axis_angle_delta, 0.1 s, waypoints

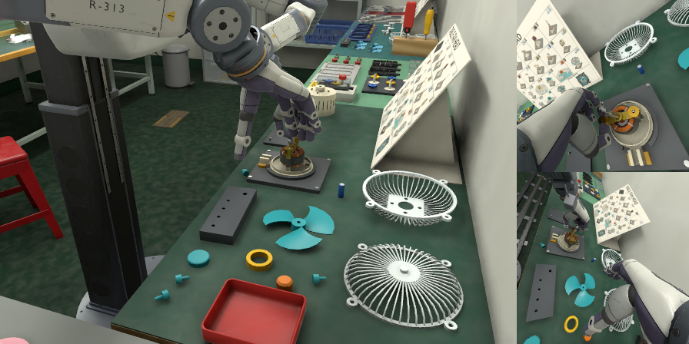R 458 -259 193, 0 -1 -100, 49 87 0, 96, tips 15 -12 123, 21 106 124, 4 106 125, -13 107 122, -28 104 102. L 430 34 65, -2 1 -100, -96 -26 2, 4, tips 16 -33 106, 21 -60 108, 6 -44 74, -10 -41 66, -22 -40 59. Base. Camera 628 -820 459, -28 83 -48, 95 32 0

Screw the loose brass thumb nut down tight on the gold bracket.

right position: 0.0 0.0 0.0; rotation: 0.02 -0.20 -0.98 0.8
left position: 0.0 0.0 -0.1; rotation: -0.13 -0.99 0.01 0.8; gripper: 0.0; thumb: -0.4 -0.5 -0.2; index: 0.3 0.6 -0.2; middle: 0.0 0.0 0.0; ring: 0.0 0.0 0.0; little: 0.0 0.0 0.0
base: 0.0 0.0 0.0
